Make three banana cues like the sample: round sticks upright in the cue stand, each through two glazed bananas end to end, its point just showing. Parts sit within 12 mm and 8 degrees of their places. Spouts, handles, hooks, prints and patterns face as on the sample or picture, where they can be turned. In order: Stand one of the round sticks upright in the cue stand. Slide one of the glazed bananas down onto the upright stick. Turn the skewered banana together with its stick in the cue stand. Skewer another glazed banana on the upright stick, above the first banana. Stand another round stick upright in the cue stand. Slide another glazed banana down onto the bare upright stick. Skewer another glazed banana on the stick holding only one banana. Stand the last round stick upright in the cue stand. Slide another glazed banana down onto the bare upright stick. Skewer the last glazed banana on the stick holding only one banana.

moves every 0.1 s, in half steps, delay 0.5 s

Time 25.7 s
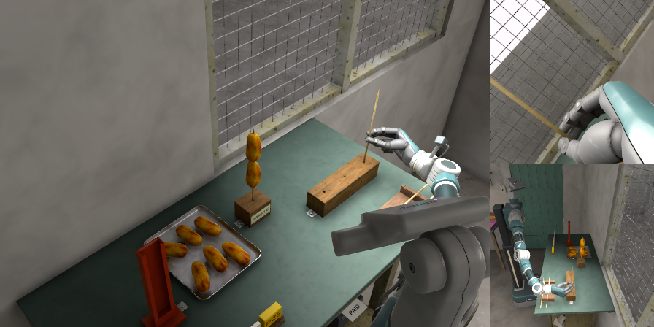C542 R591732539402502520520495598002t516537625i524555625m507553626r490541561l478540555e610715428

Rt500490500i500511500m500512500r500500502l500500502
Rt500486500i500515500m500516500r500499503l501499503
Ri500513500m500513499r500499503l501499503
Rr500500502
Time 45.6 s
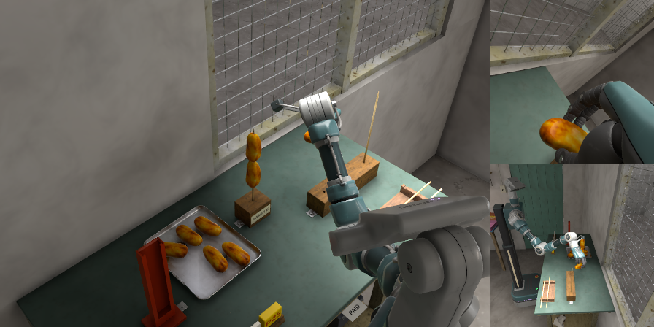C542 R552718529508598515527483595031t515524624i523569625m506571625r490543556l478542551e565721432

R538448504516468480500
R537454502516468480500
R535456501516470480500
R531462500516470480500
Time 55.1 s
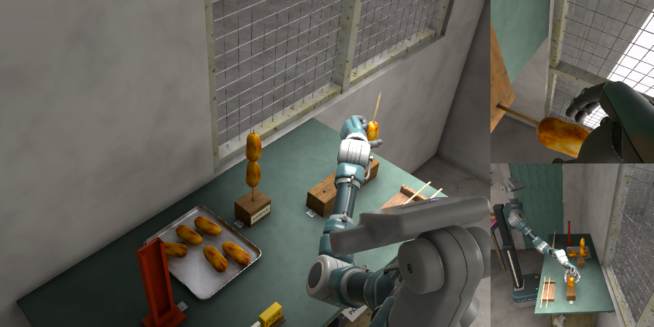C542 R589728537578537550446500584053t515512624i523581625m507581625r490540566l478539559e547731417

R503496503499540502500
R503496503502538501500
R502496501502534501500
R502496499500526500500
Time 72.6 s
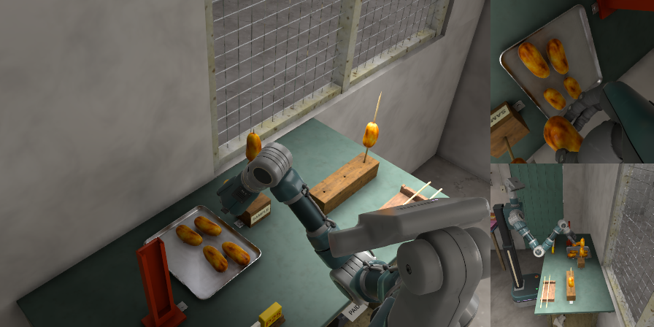C542 R501721474498559581434559455029t515524624i524569625m506567625r490542556l478541551e565734421

R583454544529528506500e551496497
R581454545531528507500e547498494
R582454550531526507500e545498494
R581454553531526507500e539500492
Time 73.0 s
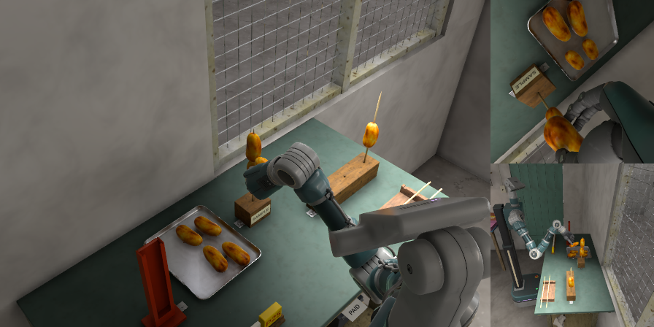C542 R518712481514542590425564482029t515524624i524569625m506567625r490542556l478541551e575734421

R583454558533526509500t500511498r500501500
R581454560533524509500
R582456564533524509500
R579456567533524509500
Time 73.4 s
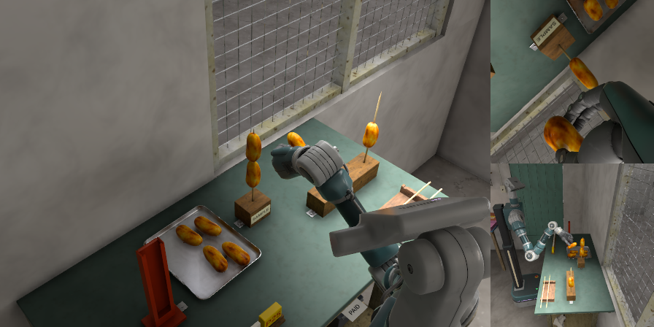C542 R536701490530524592421561510029t515524624i524569625m506567625r490542556l478541551e585733421

R578460569535522510500
R576464571535522510500e499502498
R573470572535522510500e489502501
R570474571535522510500e480502505
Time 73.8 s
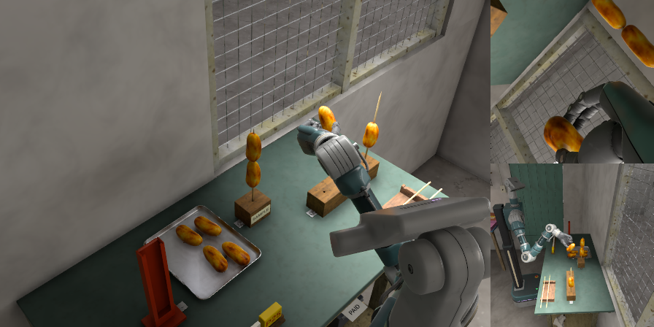C542 R554692502546506589422551537029t514524624i524569625m506567625r490543556l478541551e593733420

R566480568535520510500e471502507
R560488562535520510500e461504508
R547496548531518509500e452504508
R534502536525516507500
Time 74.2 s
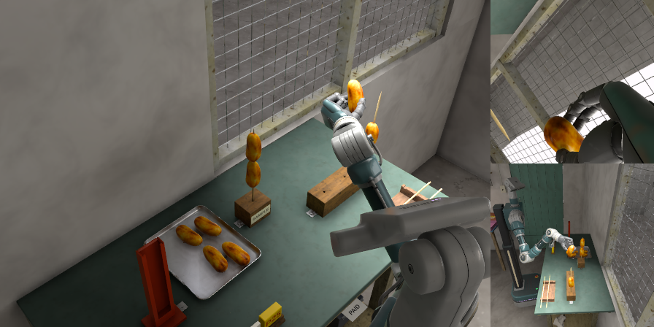C542 R571683517560490580427534559029t514524625i524569625m506567625r490543556l478541551e595732419

R521502522519510505500
R511504511513506504500
hold
hold
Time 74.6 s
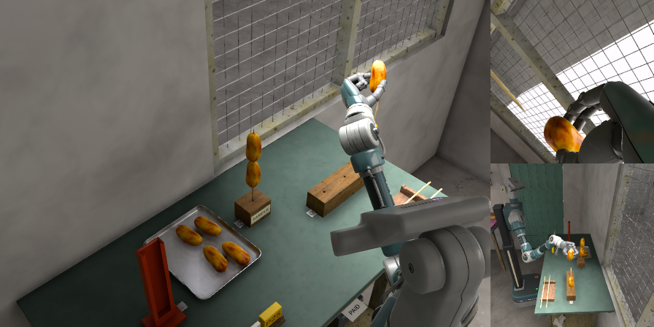C542 R585678531572477565436513576029t514524625i524569625m506567625r490543556l478541551e590732421

hold
hold
R499500498
R499504498502500501500
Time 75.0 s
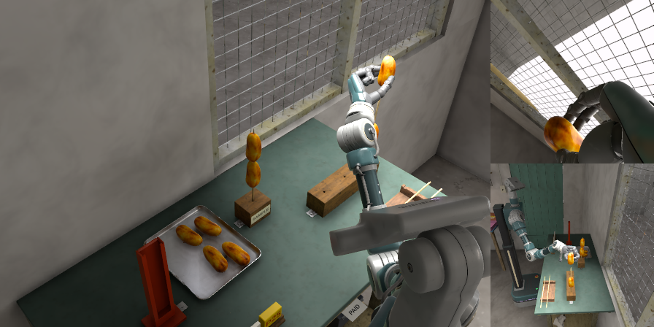C542 R591679537578472555442499582029t514524625i524569625m506567625r490543556l478541551e581733421

R497512497
R497518497502502499500
R497522497502502499500
R497524497
R499528496
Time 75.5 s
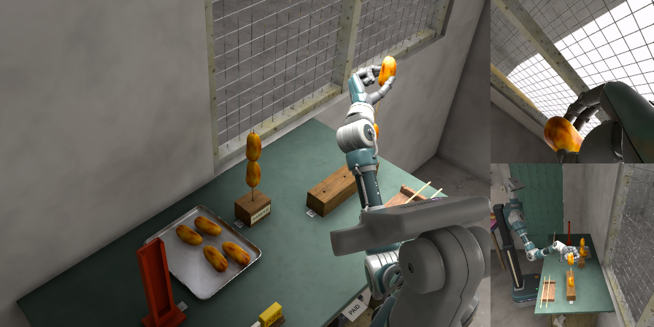C542 R591679537579472555442499582029t514524625i524569625m506567625r490543556l478541551e580733421

R499536496
R497548497501500498500
R494558498
R494564498499500498500
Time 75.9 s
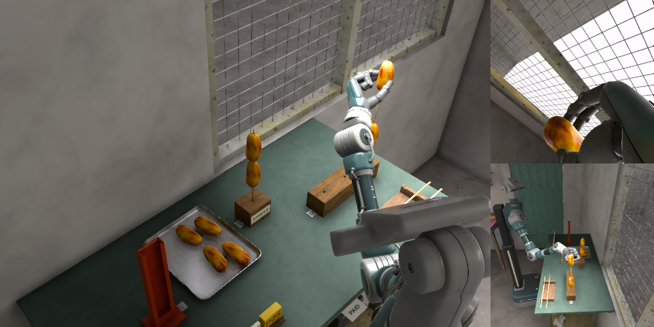C542 R590683537579470554443498582029t514524625i524569625m506567625r490543556l478541551e578735420

R495564496499500498500t503511497i499493498m501496499
R495562496
R495558496
R495546496501500498500
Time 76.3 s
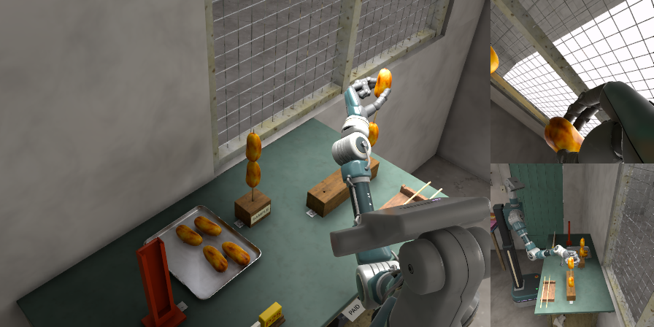C542 R589689537579470554443497582029t513524624i524569625m506567625r490543556l478541551e575738417

R499532496t503508499i500495499m500497499
R499518496t501503500i500498500m500499500
Rt500499500i500501500m500501500
Rt500499500i500501500m500502500
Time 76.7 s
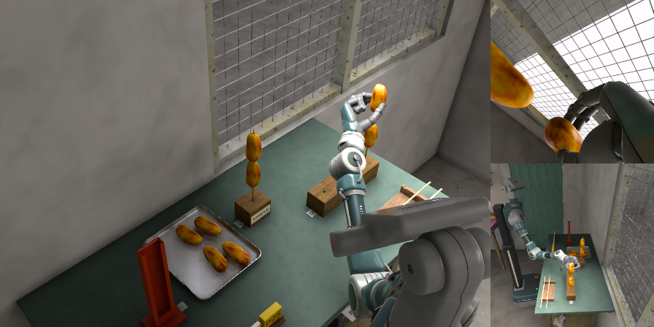C542 R588701537578468554443498582029t513524624i523569625m506567625r490543556l478541551e570741412

R501500498t500499500i500502500m500502500
Rt500498500i500502500m500503500
R501496496t500495500i500506500m500507500r500499501l500499501
Rt501494500i500506500m500508500r500498504l501498503
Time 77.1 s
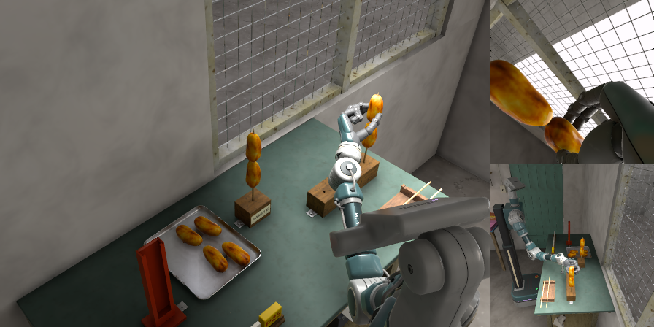C542 R588708537578467554443499582029t513524624i523569625m507568625r490543556l478541551e570742410

Rt502495500l501498505
Rr500499507
Rt501499500
R497498495r500500504l500500502
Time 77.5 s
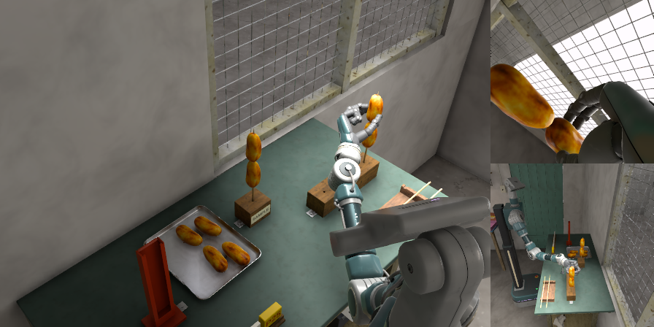C542 R588709537578467554443499582034t513522624i523571626m507570625r490543556l478541551e571742410

R492500490r500500502
R484504483499500502500r500500502l500500502
R477508477496500505500
R474510474494498513500l500500502
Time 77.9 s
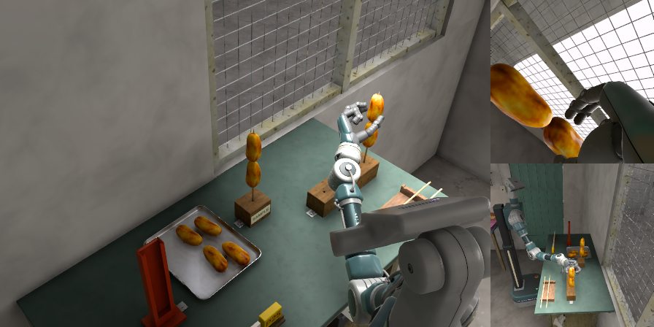C542 R588709537578467554443499582046t514516624i523577626m507578626r490541561l479539555e570742410

R475512470493498519500
R484516469489498526500t500506500i500494500m500494500
R496520470485498531500t500511500i500489500m500488500
R504522470485498533500t500512500i500488500m500487500
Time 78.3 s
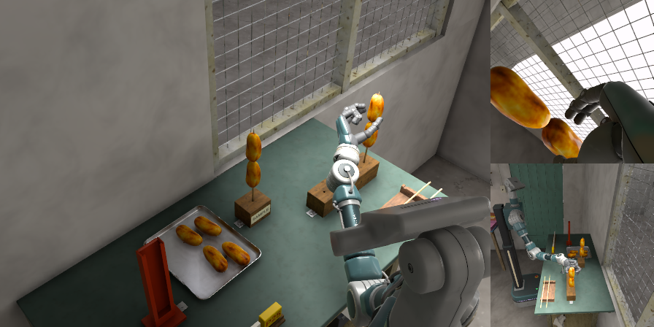C542 R586710536578468554443499582047t515516624i523577626m507578626r490541565l479539558e569743409

R510528470482496534500t500510500i500494500m500494500
R517530467482496534500t500504500i500495500m500495500
R522532467480496534500i500499500m500499500
R526534466480498534500t501503499i500496499m500496499r500500499
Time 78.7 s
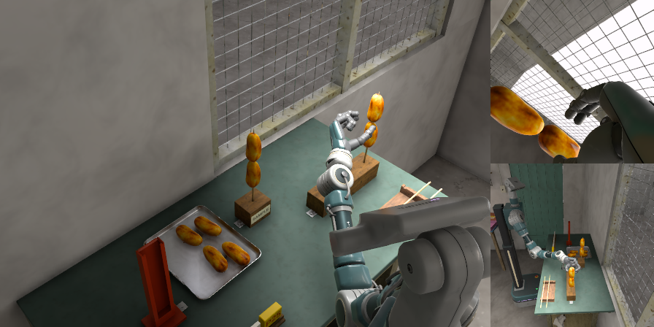C542 R581713531581481556442496582044t515517624i523576626m507577626r490541566l478539559e563745404

R528536466478498533500t500501500i500499500m500499500r500499500
R532536465479496532500t500502499i500498499m500498499
R536534466477496531500t500506499i500497500m500497499r500500498l501500498e531504494
R538534467477496531500t500500501i500501500m500501500r500501500l501500500
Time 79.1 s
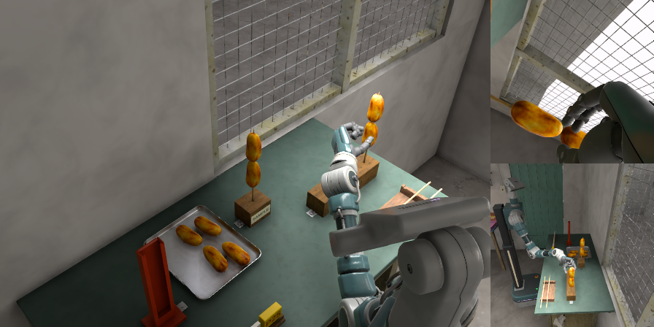C542 R583720525580507559442492581021t515529624i524565626m507565626r490541566l478539559e566747401

R537532471475496530500t500499501i500501501m500501501
R539530471475496530500t500497501r500500501l500500501
R541526472475496530500
R539522473473496530500
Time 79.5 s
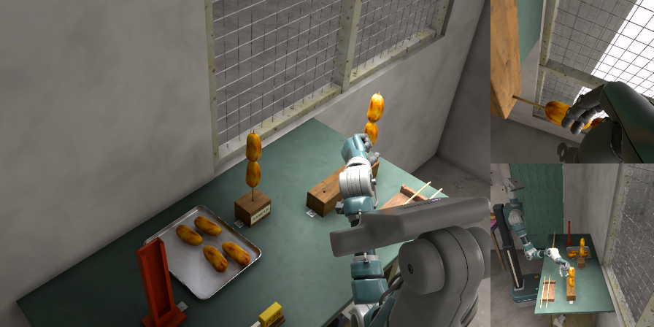C542 R588729518574534558442491581016t515531624i524562625m507563625r490540566l478539559e572749398

R536520477474494528500
R535518479474494528500
R534516480474494528500
R532516482472494527500e521478537
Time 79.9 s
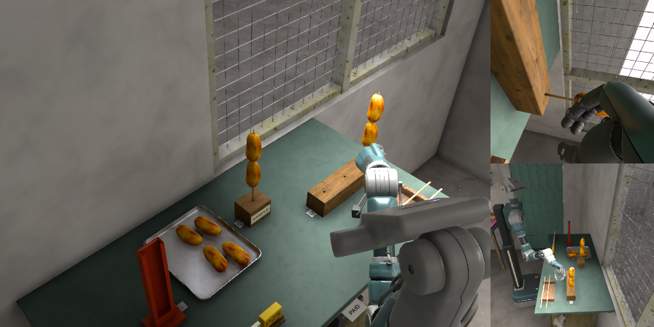C542 R596737512563558552441492580016t515531625i524563626m507563626r490541566l479539559e579749398

R529514485472494527500
R527516487472494527500
R526516489472494526500
R524516490472494526500
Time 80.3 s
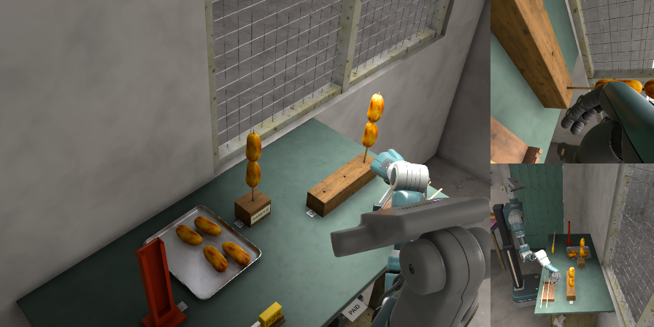C542 R602742508547578542439494579016t515531625i524562626m507563626r490540566l479539559e586747401

R519516493474494526500
R514516494474496526500
R510514494477496523500
R507510496483496516500
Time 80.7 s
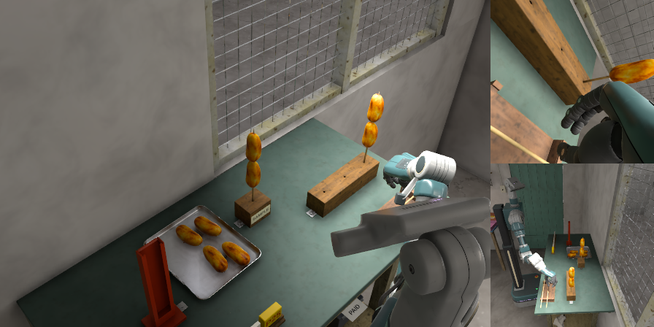C542 R608746504528592526436497577016t515531625i524562626m507563626r490540566l479539559e590742408

R505508497489498511500
R503504497494498507500
hold
R501498498500500500500
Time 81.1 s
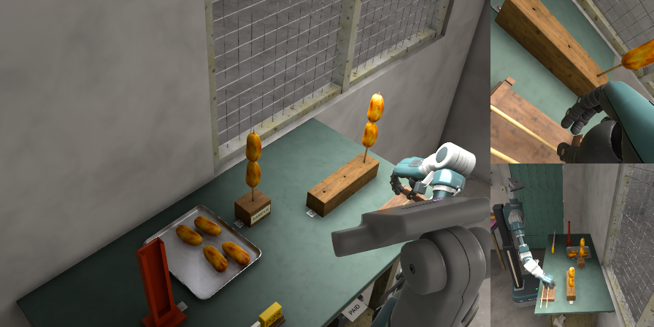C542 R611750502510599509433500575016t515531625i524562626m507563626r490540566l479539559e595736415

hold
hold
hold
R497506495
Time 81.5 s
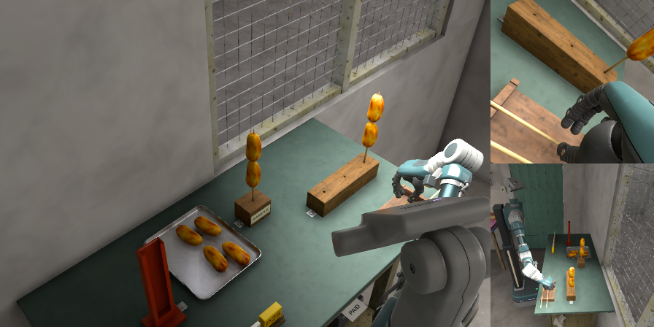C542 R612753502500600500432500573016t515531625i524562626m507563626r490540566l479539559e597733418

R498514491
R496524491
R498528491
R498524493
R499516496
hold
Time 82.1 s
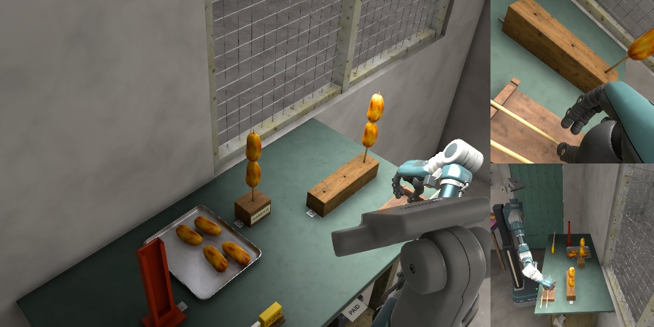C542 R612753502500600500432501573016t515531625i524562626m507563626r490540566l479539559e597733418

R501502496
hold
Rt500506500i500493500m500494500
R499498498
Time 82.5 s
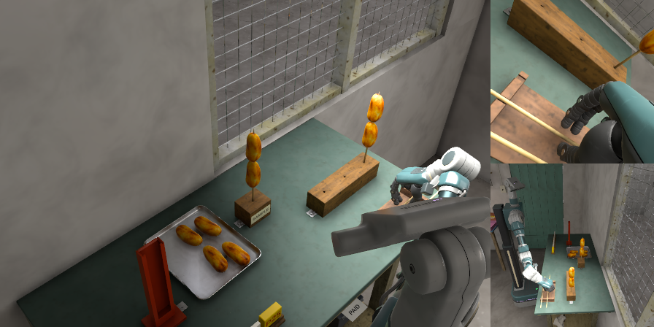C542 R611758501500600500432500573016t515531625i524562626m507563626r490540566l479539559e596735416

Rt500506499i500493499m500494499
Rt500506499i500493499m500494499
Rt500505500m500494500
Rt500499500i500499500
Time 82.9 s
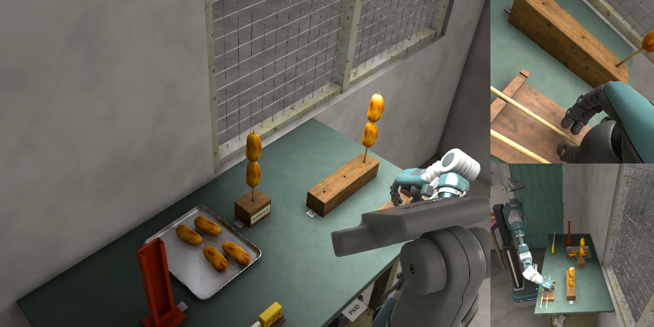C542 R611759501500600500432501573016t515531625i524562626m507562626r490540566l479539559e596735415

Rt500504498i499498499m499499499
Rt501505498r500500497l500501498
Rt501508498i499496499m500498498l500500497
Rr500500497
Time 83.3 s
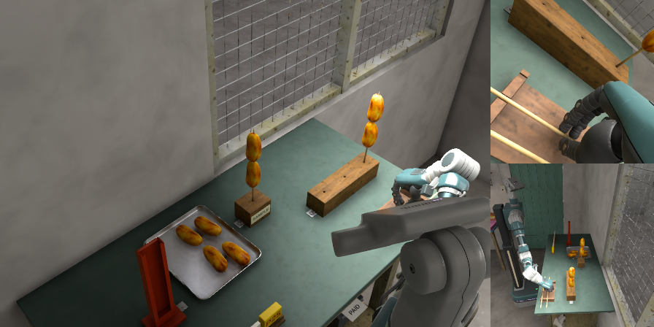C542 R611759501500600500432501573002t515537624i524554626m507555625r490540566l479539559e596735415

Rt500506499m500497499r500501498l500500498
hold
hold
hold
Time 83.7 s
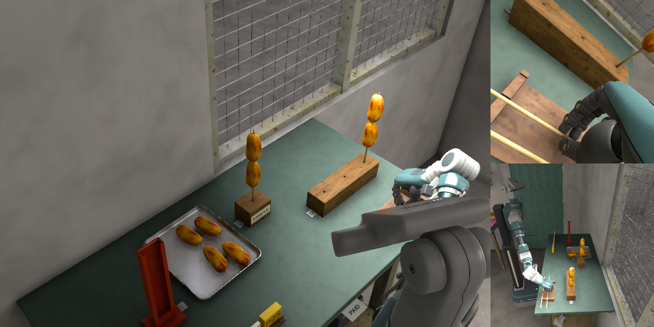C542 R611759501500600500432501573002t515537624i524553626m506554625r490540564l479539558e596735415

R501496498
R501492498t501506498r499500499l501501499
R501486498
R499474496498500506500
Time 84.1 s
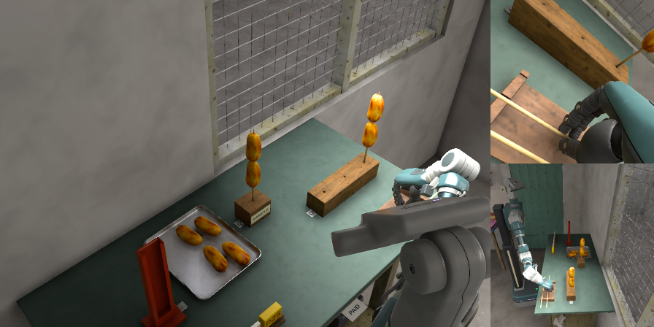C542 R611759501500600500432501573001t515537625i524553626m507554625r490541562l478539556e596735415

R499458496495500509500
R500442494491500516500
R498430491487502523500e508460539
R497422487483502531500e514456539
R498420485482504534500e529456529
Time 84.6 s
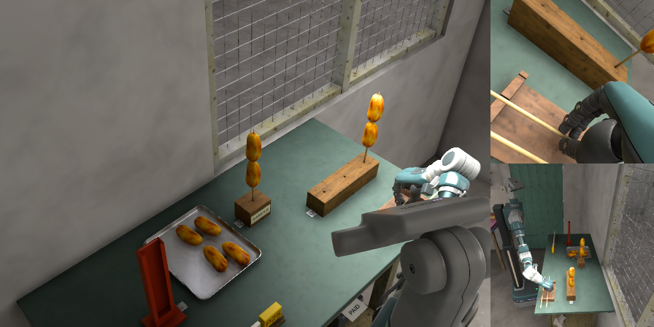C542 R611758501500600499432501573001t515537625i524553626m506554625r490541561l479540555e597735416

R498424485482504534500e543460518
R496430484484506535500e543466510
R492438490484508537500e538470506
R490446497484510537500e532474505
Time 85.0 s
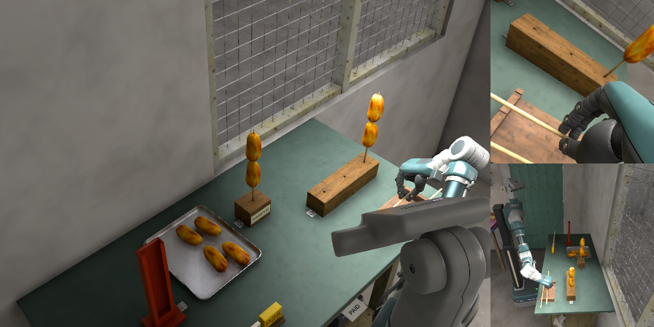C542 R611748500489599494432497574001t515537625i524553626m506554625r490541561l479540555e598730421

R486454506486514536500e528480504
R484462514486516536500e523486498
R481470517488518534500e520490495
R480476521488520534500e515498492
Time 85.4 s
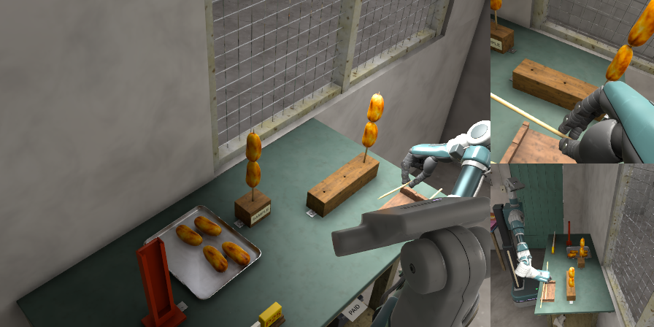C542 R609732497466592483436490576001t515537625i524553626m506554625r490541561l479540555e604723425

R478482521491522533500e510508488
R475486522491522533500e498514491
R475488522491524531500
R475490522491526531500
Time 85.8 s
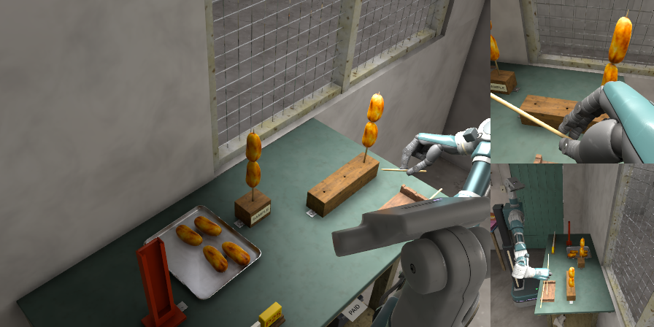C542 R606722498442578478446484583001t515537625i524553626m506554625r490541561l479540555e609719425

R476492520492528529500
R476494520493528527500
R476496518493530527500
R479496517493530527500
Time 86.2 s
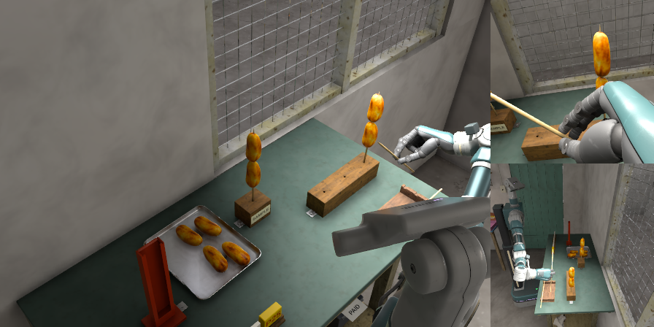C542 R601717503423561483463479591001t515537625i524553626m506554625r490541561l479540555e611721423

R480498513494530528500
R480498513495530526500
R480502511493530525500
R480502511493530525500
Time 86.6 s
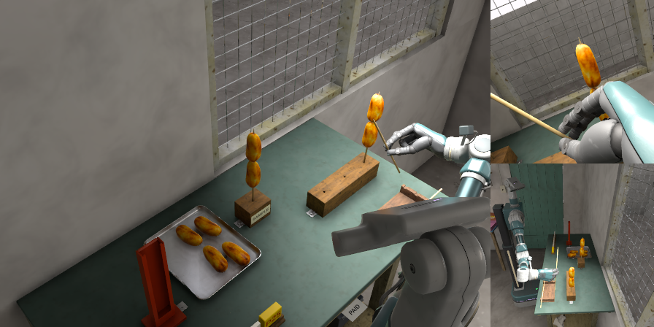C542 R595715509410543495485480597001t515537625i524553626m506554625r490541561l479540555e603727421

R481502507493530527500
R482502505493530525500
R484502504494528523500
R487502503495524519500
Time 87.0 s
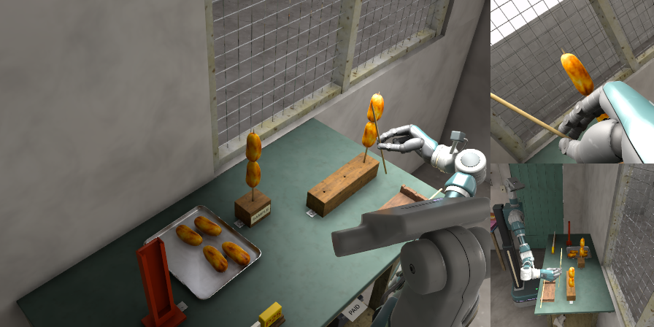C542 R591714513404525514510484598001t515537625i524553626m506554625r490541561l479540555e592735418

R492502500496516513500
R494500498499510510500
hold
hold
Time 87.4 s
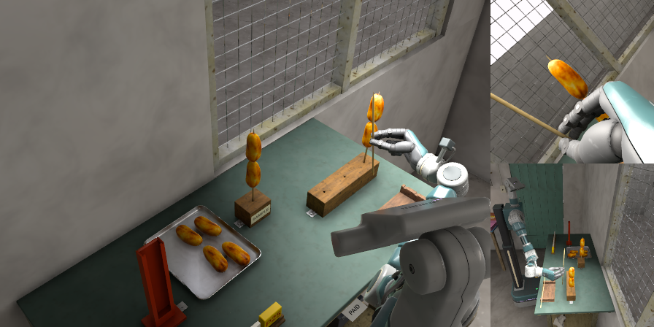C542 R587714516406509533532493594001t515537625i524553626m506554625r490541561l479540555e580740413

hold
R494500500500500500500
R484502506499500502500
R470504510499500504500
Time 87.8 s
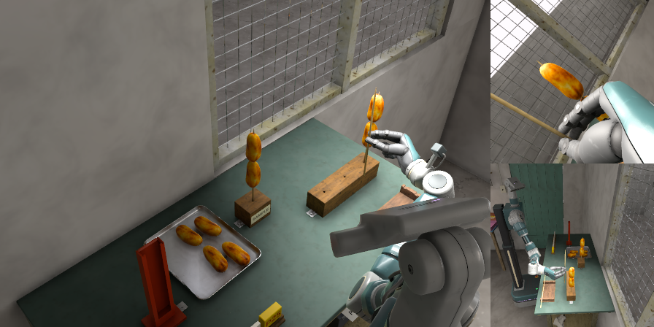C542 R585715517410500544544500590001t515537625i524553626m506554625r490541561l479540555e571742410

R461506514496500505500
R461508514
R470508512499500504500
R481506507
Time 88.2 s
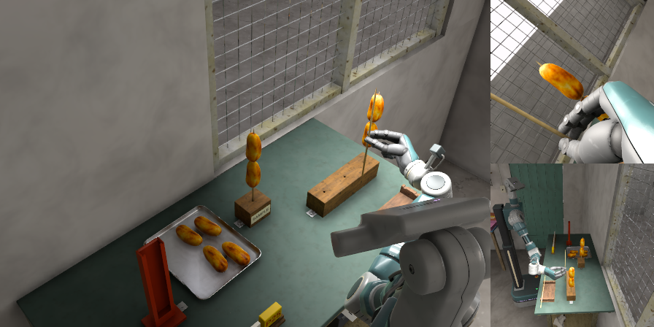C542 R585715518411499545545500589001t515537625i524553626m506554625r490541561l479540555e570742410

R489504503
hold
hold
hold
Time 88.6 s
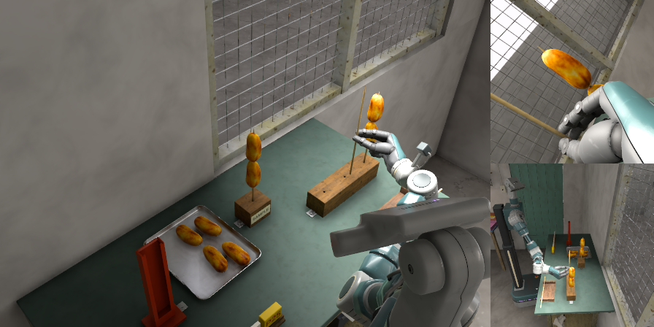C542 R577717521411498545545503589001t515537625i524553626m506554625r490541561l479540555e566742411

R501500496
R501502496
R501508496
R499510496
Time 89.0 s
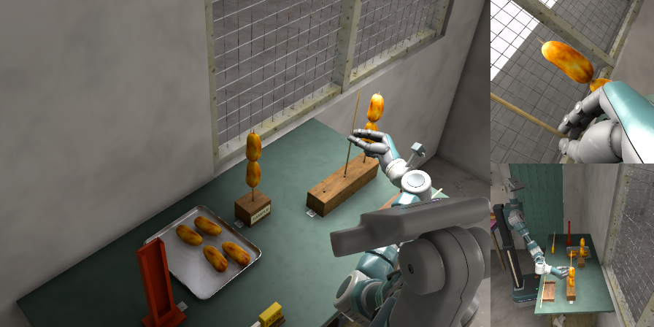C542 R575718523411497545545503589001t515537625i524553626m506554625r490541561l479540555e564741411

R499512496
R501514496
R501522496e498498501
R501532496
R499538498
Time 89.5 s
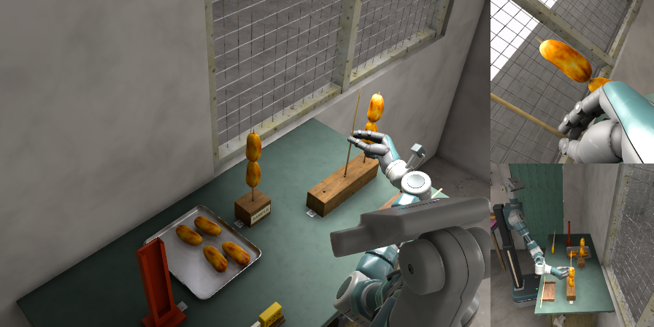C542 R575719523411497545545503589001t515537625i524553626m506554625r490541561l479540555e564741411

R501542498
R501536496
R501526496t500505498i500498499m500498499
R501512496t500502500i500499500m500499500
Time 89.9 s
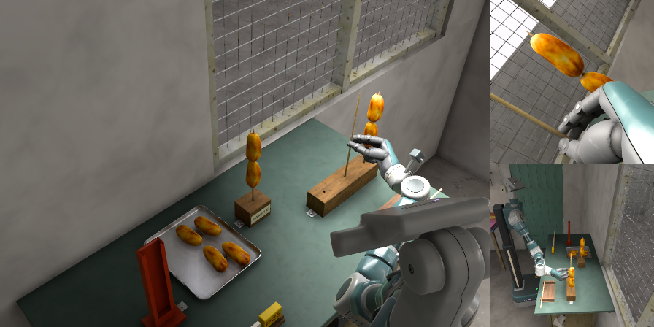C542 R575723522411497545545504589001t515537625i524553626m506554625r490541561l479540555e564742410

R499504498t500499500i500501500m500501500
R499500498t500499500i500501500m500502500
Rt500498500i500502500m500502500
Rt500498500i500503500m500503500
